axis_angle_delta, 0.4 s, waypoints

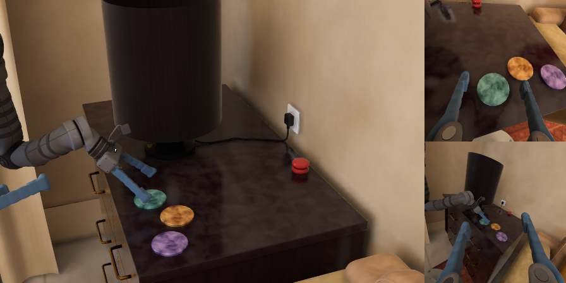R 340 -237 299, 44 89 -9, 83 -36 43, 124. L 499 176 55, 73 6 -68, 9 -100 0, 124. Camera 804 -1089 866, -8 88 -46, 100 9 -1

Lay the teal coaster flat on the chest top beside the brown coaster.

right position: 0.0 0.0 0.0
left position: -3.7 -0.3 5.0; rotation: 0.27 -0.11 0.96 0.2
